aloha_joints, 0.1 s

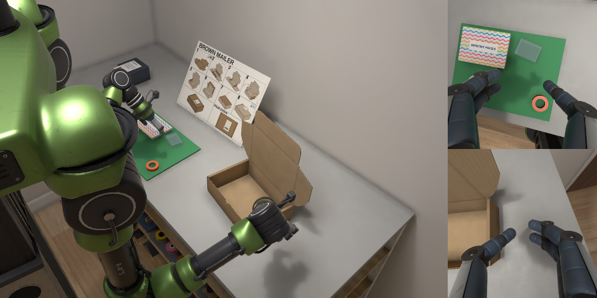R joints 10 -7 123 45 -88 78, 521 -211 957, 57 -2 -82, -3 -100 0, 19, tips 0 -19 145, 12 18 146, -12 18 147. L joints 44 -7 125 43 -112 72, 401 412 942, 34 19 -92, 26 -96 -11, 65, tips 0 42 146, 12 -41 147, -12 -41 147. Torso joints 661. Base. Camera 28 -652 1839, 40 62 -68, 84 -54 0
[0.761, -0.117, 2.185, 0.756, -1.963, 1.253, 0.52, 0.000, 0.042, 0.146, 0.012, -0.041, 0.147, -0.012, -0.041, 0.147, 0.182, -0.127, 2.146, 0.779, -1.539, 1.362, 0.15, 0.000, -0.019, 0.145, 0.012, 0.018, 0.146, -0.012, 0.018, 0.147, 0.661, 0.000, 0.000, 0.000]

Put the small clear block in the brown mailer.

[0.744, -0.119, 2.173, 0.744, -1.897, 1.330, 0.52, 0.000, 0.042, 0.146, 0.012, -0.041, 0.147, -0.012, -0.041, 0.147, 0.182, -0.127, 2.145, 0.779, -1.538, 1.361, 0.15, 0.000, -0.019, 0.145, 0.012, 0.018, 0.146, -0.012, 0.018, 0.147, 0.661, 0.000, 0.000, 0.000]
